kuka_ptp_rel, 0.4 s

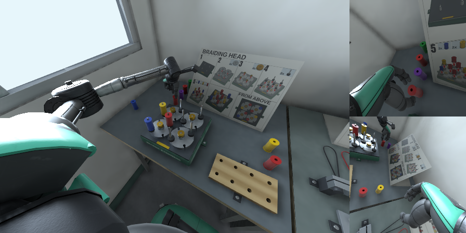R joints 91 68 -67 100 99 -71 -14, 537 -259 220, -1 0 -100, 70 71 -1, 37, tips 15 21 124, 24 73 125, 6 73 125, -10 40 66, -21 39 59. L joints 78 56 -72 90 43 -80 75, 613 359 76, -1 0 -100, -76 -65 1, 39, tips 15 -20 124, 24 -74 126, 7 -74 126, -10 -40 66, -22 -40 59. Torso joints 216. Base. Head 31 38. Camera 142 45 467, 57 41 -72, 51 -86 -8

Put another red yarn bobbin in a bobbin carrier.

R: PTP_REL {A1 0.00, A2 0.02, A3 0.01, A4 0.05, A5 0.00, A6 0.00, A7 0.02}
R: GRIP(37.3)
L: PTP_REL {A1 -2.13, A2 -0.24, A3 -0.43, A4 -0.43, A5 -1.58, A6 2.17, A7 1.48}
